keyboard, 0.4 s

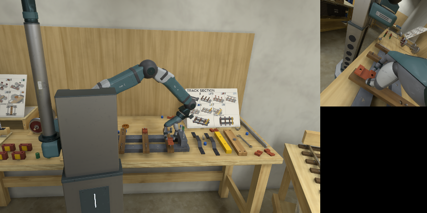R 88 684 1212, 1 97 -25, -100 -2 -10, 13, tips 14 28 124, 15 68 125, 6 45 63. Base. Camera 781, 1 37 93, 100 -4 0

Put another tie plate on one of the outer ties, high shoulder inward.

> f1 x13
